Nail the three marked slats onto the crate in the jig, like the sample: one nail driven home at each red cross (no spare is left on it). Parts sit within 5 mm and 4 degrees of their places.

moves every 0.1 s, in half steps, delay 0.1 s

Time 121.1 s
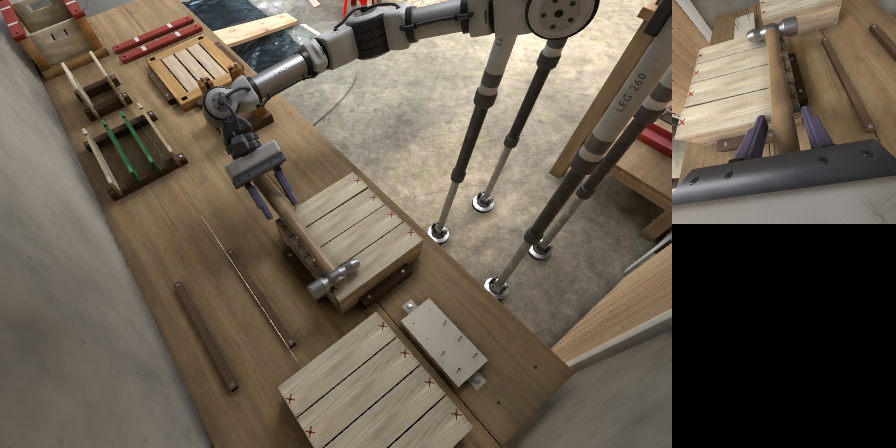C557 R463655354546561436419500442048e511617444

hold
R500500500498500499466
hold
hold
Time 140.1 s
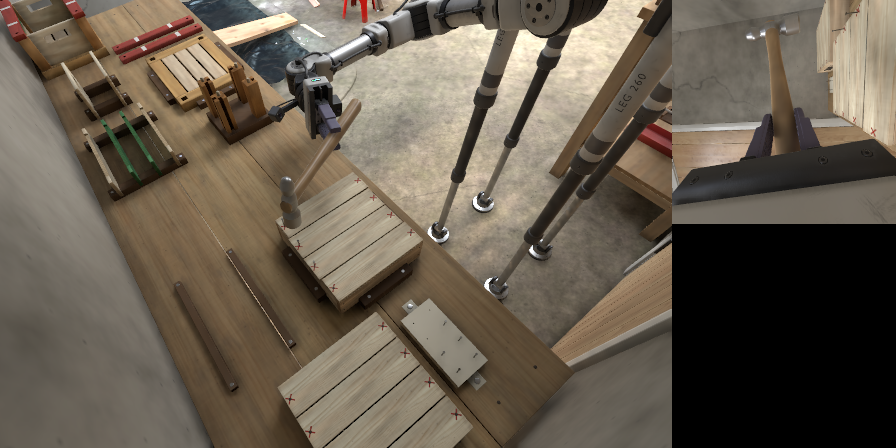C557 R492625372534490406493599487030e546631481

R495556506512506494500
R441704492558502470500
R454636489540500479500
R509448494484500508500
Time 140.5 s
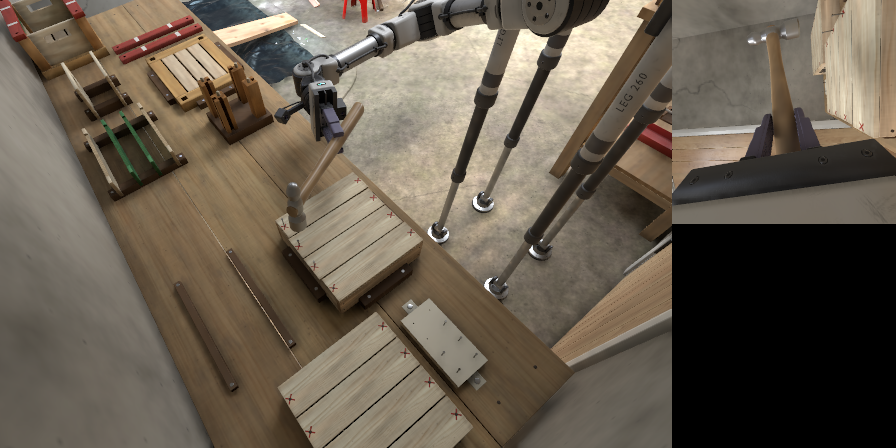C557 R490637373530497405498600497030e547631481

R548342502456502523500
R546350516452500525500
R489532509502500497500
R437694494555500471500
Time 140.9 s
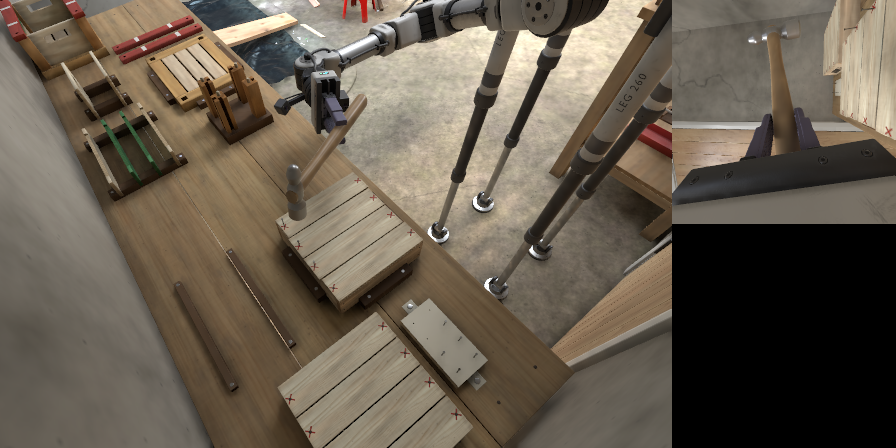C557 R495619374531484406488597479030e551635481

R457632488540500479500
R506454492487500508500
R526396494471502516500e520506510
R519418501473500513500e512506504
